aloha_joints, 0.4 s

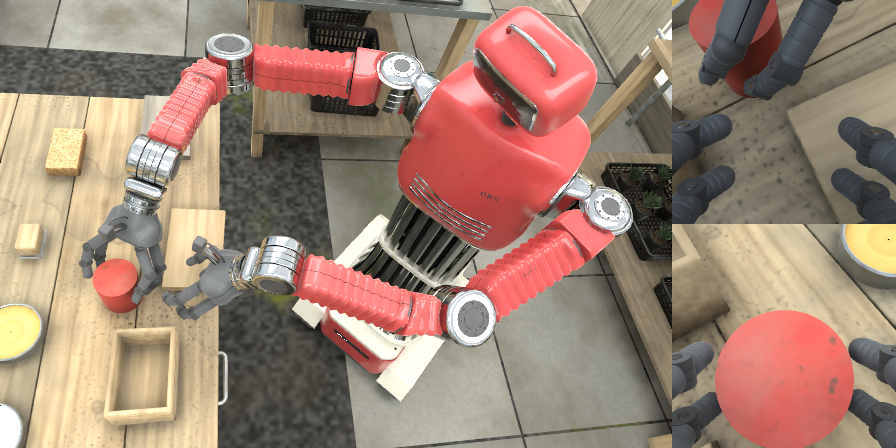R joints 94 58 -73 87 -105 62 -75, 729 -366 862, 61 16 -78, 25 -97 0, 82, tips 18 -50 147, 18 48 147, -18 48 147, -18 -48 147. L joints 92 -12 -64 55 -113 64 -104, 657 -268 872, 29 -60 -74, -95 -30 -13, 65, tips 18 41 147, 18 -40 146, -18 -40 146, -18 40 146. Torso joints 251. Camera 878 59 1735, -50 -21 -84, -61 77 18
[1.607, -0.215, -1.122, 0.964, -1.977, 1.121, -1.814, 0.51, 0.018, 0.041, 0.147, 0.018, -0.040, 0.146, -0.018, -0.040, 0.146, -0.018, 0.040, 0.146, 1.638, 1.013, -1.270, 1.520, -1.825, 1.083, -1.306, 0.65, 0.018, -0.050, 0.147, 0.018, 0.048, 0.147, -0.018, 0.048, 0.147, -0.018, -0.048, 0.147, 0.251]

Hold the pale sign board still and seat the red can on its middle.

[1.586, -0.224, -1.111, 0.960, -2.002, 1.119, -1.821, 0.51, 0.018, 0.041, 0.146, 0.018, -0.040, 0.147, -0.018, -0.040, 0.147, -0.018, 0.040, 0.147, 1.651, 1.019, -1.297, 1.523, -1.817, 1.067, -1.301, 0.54, 0.018, -0.043, 0.147, 0.018, 0.040, 0.147, -0.018, 0.040, 0.147, -0.018, -0.041, 0.147, 0.250]
